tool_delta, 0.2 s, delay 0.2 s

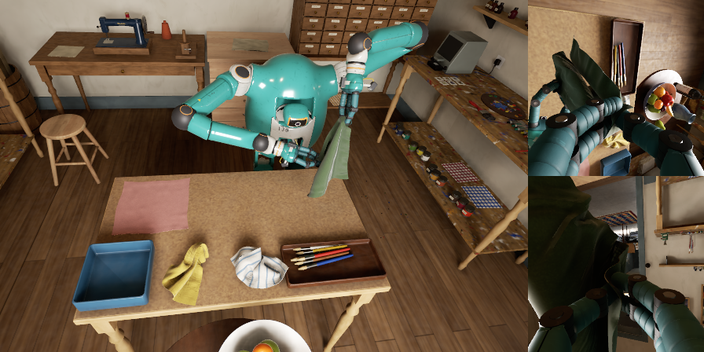R 264 780 915, 96 18 -21, 22 -1 98, 0, tips 0 -5 146, 12 3 148, -12 3 147. L 317 560 879, -4 88 -48, 12 -47 -87, 0, tips 0 4 145, 12 -2 146, -12 -3 148. Base. Camera 1000, 5 69 72, 100 -7 0

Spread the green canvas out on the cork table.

R497491491497511488500t500522487i500481490m500484492 L509504506498501500500t500478487i500517491m500520490 B500500500
